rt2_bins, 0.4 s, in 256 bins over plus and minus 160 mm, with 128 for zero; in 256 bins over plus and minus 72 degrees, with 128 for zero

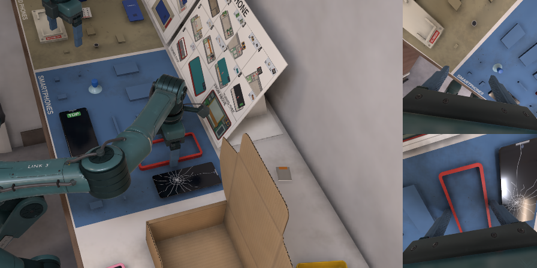R 539 -119 19, 0 0 -100, 0 -100 0, 91. L 366 266 128, 0 -1 -100, 49 -87 0, 92. Base. Camera 210 -1015 1151, 28 60 -75, 94 -35 8

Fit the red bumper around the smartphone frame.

0 128 128 127 128 128 128 88 128 128 128 128 128 128 41 128 128 128
